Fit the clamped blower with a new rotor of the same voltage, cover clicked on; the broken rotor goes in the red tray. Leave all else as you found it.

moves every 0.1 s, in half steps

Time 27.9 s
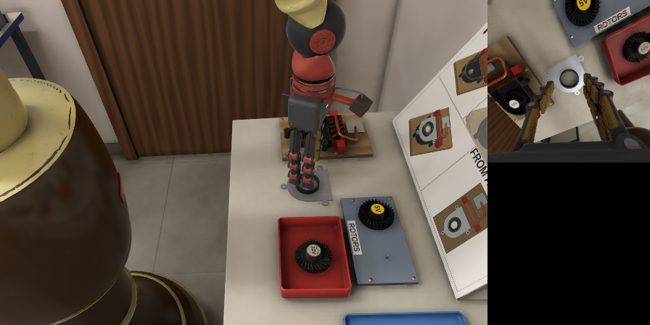C545 R519640386500600500458500409060e468478379

R497520497
R497530497
R499532498
R499526498
R496520498
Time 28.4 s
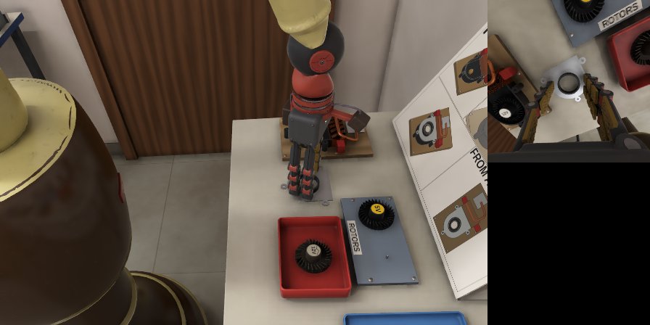C545 R519647385500600500458500409060e472483380

R499508498
R499502498
hold
R497496500500500500460
R497496500500500500460
R497496500500500500460
R499498498
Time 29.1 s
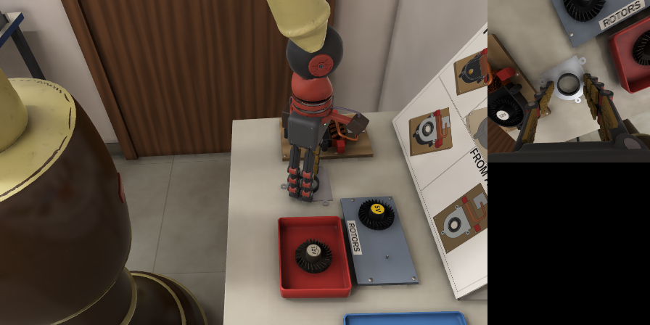C545 R519649385500600500458500409060e473484380

hold
R499496498500500500460
R497496500500500500460
R498496501500500500490
R500498500500500500490
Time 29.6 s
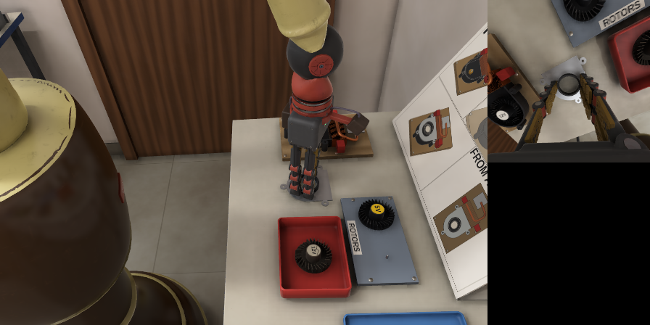C545 R519649385500600500458500409045e473485380

R499496498500500500490
hold
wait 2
R500498500
hold
hold
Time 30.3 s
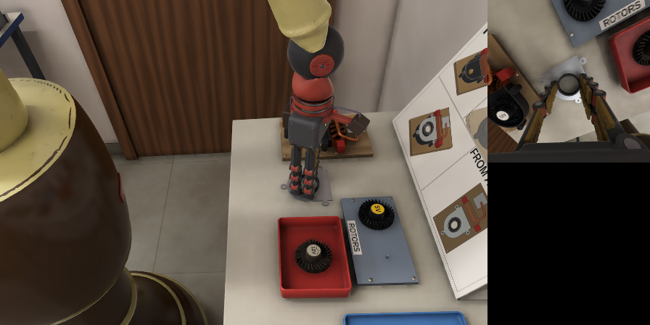C545 R519649385500600500458500409045e473485380

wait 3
R497496500
hold
R497496500
hold
hold
R497484500
R498466501
R501440507
